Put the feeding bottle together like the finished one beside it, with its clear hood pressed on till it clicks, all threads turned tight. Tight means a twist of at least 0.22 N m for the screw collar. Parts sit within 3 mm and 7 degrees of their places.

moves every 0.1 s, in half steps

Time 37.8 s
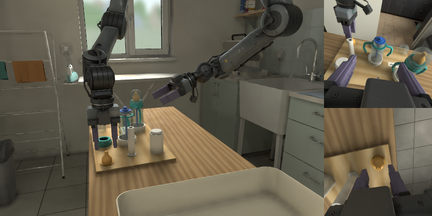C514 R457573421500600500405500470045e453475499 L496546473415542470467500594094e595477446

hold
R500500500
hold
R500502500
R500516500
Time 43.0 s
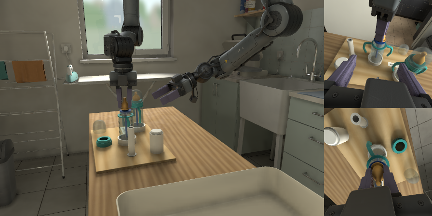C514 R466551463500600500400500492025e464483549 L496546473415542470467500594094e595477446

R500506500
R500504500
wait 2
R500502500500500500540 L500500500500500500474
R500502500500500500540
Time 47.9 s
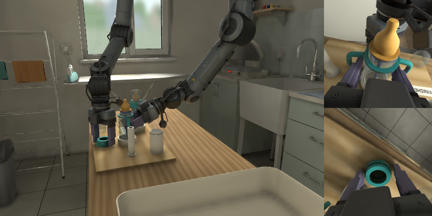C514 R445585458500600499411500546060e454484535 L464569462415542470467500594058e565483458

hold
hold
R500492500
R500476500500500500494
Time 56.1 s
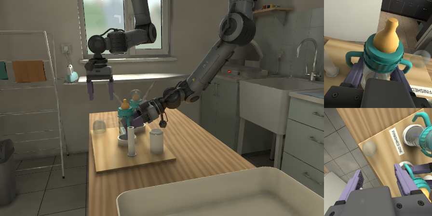C514 R438550487500600500600500509071e480481558 L464569462415542470467500594057e565483458

R478546520500462500500
R479548519500464500500
R479546516499464501500
R485548513499464501500e519498485
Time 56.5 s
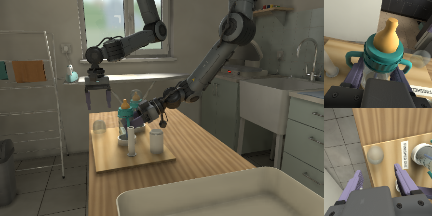C514 R434560490500600500593500536071e492479551 L464569462415542470467500594057e565483458

R485548511500464500500e502500496
R488542508500472500500e496502496
R496536504499482501500
R500526500499490501500
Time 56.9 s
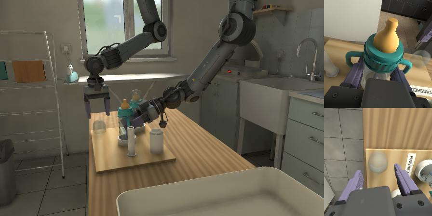C514 R432569492500600500585500553071e492480549 L464569462415542470467500594057e565483458

hold
hold
hold
hold
R501520501500500500497
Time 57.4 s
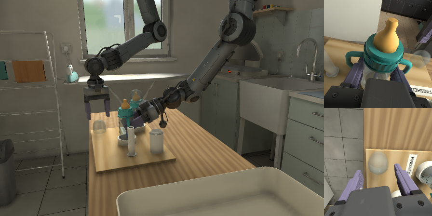C514 R432570492500600500584500554071e492480549 L464569462415542470467500594057e565483458

R501538501501500499497e491504490
R501538499e485506495
R499528501e487504498
R500514500
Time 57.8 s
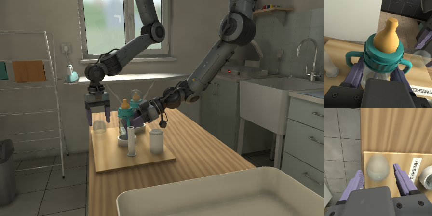C514 R432577492501600501584499554068e489481547 L464569462415542470467500594057e565483458

hold
hold
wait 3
R500500500500502500482
hold
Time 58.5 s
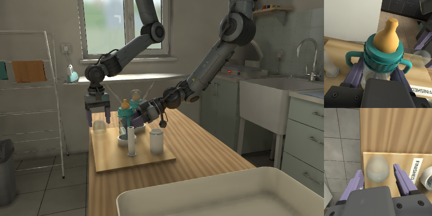C514 R432578492500600500585499553068e489481547 L464569462415542470467500594057e565483458

hold
hold
hold
hold
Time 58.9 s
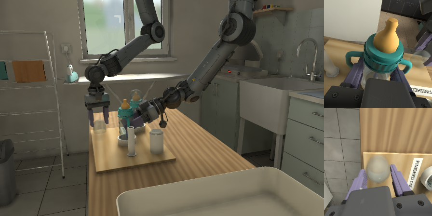C514 R432578492500600500585499553053e489481547 L464569462415542470467500594057e565483458

R500492500500498500500
R500478500500498500495
R506458495500492500500
R516440485500480500500
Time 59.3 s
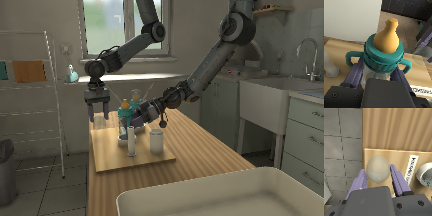C514 R433571491500600500582500557053e490480549 L464569462415542470467500594057e565483458

R527428476500472500500
R534420469500468500500
R540416464500466500500
R545418463500466500500
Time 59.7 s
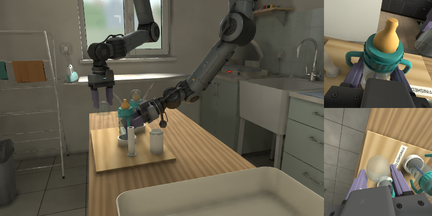C514 R441553484499600500565500576053e483479561 L464569462415542470467500594057e565483458

R548420460500466500500
R549424456501466499500
R552428453500466497500
R557434449499466499500e453508478
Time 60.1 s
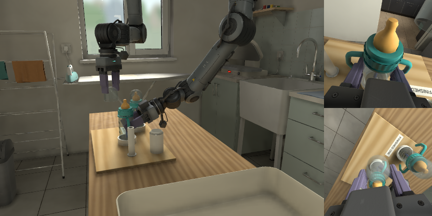C514 R453537475500600500544500590053e468480564 L464569462415542470467500594057e565483458

R562444447500466500500e461512462
R567458443501466499500e470514446
R557490449501472499500e490512450
R536536468500480500500
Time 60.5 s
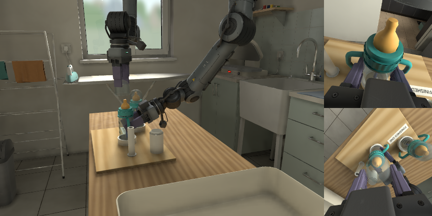C514 R465531464499600501522499598053e461482554 L464569462415542470467500594057e565483458

R518560487499488499500
R506554495
R501534499
R500514500
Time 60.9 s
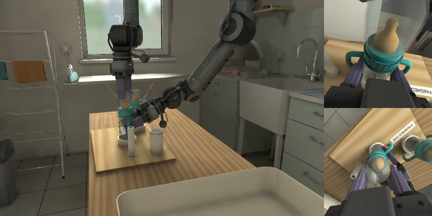C514 R467541463500600500518500598053e464483553 L464569462415542470467500594057e565483458

hold
hold
R499506501
R499514501501500501500
R500516500
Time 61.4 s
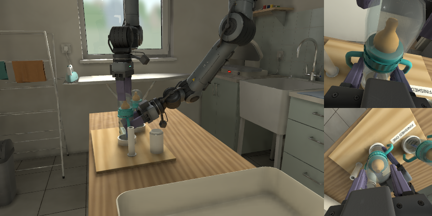C514 R467543463500600501518499598053e464483553 L464569462415542470467500594057e565483458

R499514499
hold
R500502500
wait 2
R500504500500500500492
R500506500
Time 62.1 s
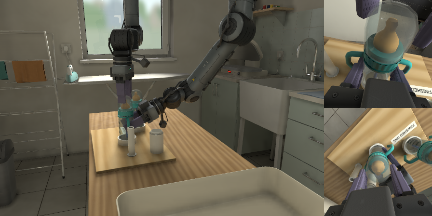C514 R467545463499600501518499598053e465483552 L464569462415542470467500594057e565483458

R499512501
R499518501
R500524503
R500530503
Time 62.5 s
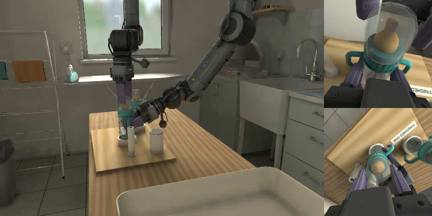C514 R467545462500600501518499598053e465483552 L464569462415543470467499594057e565483458

R500532503
R500532503
R500532503
R500528503
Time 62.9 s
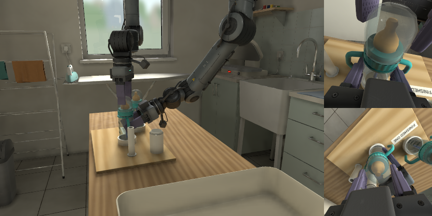C514 R467546462500600501518499598054e465483552 L464569462415543470467499594057e565483458

R500520503
R500510503
R500502503
R500496503
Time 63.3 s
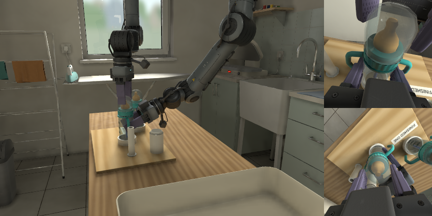C514 R467546463499600500518500598054e465483552 L464569462415542470467500594057e565483458

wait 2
L501500499
hold
R500498500500500500514
hold
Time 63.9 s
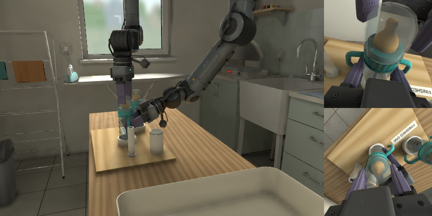C514 R467545463500600500518500598054e465483553 L464569462415542470467500594057e565483458

hold
hold
hold
hold
R500502500500498500500
